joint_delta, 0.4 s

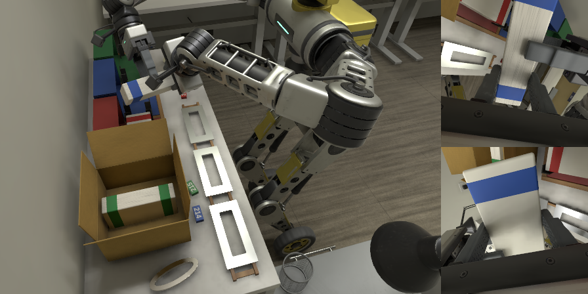R joints 101 19 -92 69 137 -70 30, 491 51 241, -19 68 -71, 19 -69 -70, 75. L joints 119 53 -106 111 126 -48 65, 439 76 257, 18 -68 -71, 19 -68 71, 41. Torso joints 372. Base. Camera 505 737 711, -19 -65 -74, -96 28 0

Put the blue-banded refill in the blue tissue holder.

R500500500500500500500494 L500499500500499500501515 B500500500
